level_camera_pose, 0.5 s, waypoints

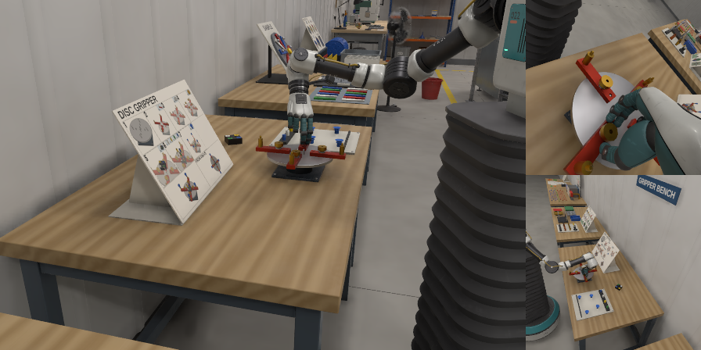R 132 419 1394, -1 100 0, 5 0 -100, 31, tips 14 24 124, 23 70 125, 7 70 125, -10 40 66, -21 39 60. Base. Camera 1327, 0 36 93, 100 -1 0
R533605598499600500505500400031t500500500i500500500m500500500r500500500l500500500 B500500500

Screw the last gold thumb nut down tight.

R533605598500600501518501402031
